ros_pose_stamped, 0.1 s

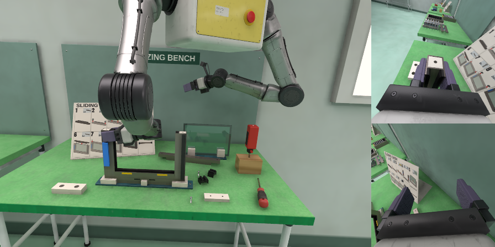R 329 -115 366, 85 40 -34, 42 -91 0, 94. L 168 347 205, 50 85 -16, 86 -50 0, 30. Base. Camera -591 440 455, 84 -48 -26, -49 -87 4
right_pose: {position: {x: 0.3288, y: -0.1152, z: 0.3658}, orientation: {x: -0.799, y: -0.177, z: -0.561, w: 0.124}}
right_gripper: {position: 0.0940}
left_pose: {position: {x: 0.1677, y: 0.3473, z: 0.2054}, orientation: {x: -0.660, y: -0.380, z: -0.561, w: 0.324}}
left_gripper: {position: 0.0299}
base: {forward: 0.0000, left: 0.0000, turn_left: 0.000}

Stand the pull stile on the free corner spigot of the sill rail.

right_pose: {position: {x: 0.3288, y: -0.1158, z: 0.3660}, orientation: {x: -0.799, y: -0.177, z: -0.561, w: 0.124}}
left_pose: {position: {x: 0.1676, y: 0.3473, z: 0.2031}, orientation: {x: -0.662, y: -0.381, z: -0.559, w: 0.323}}
left_gripper: {position: 0.0002}
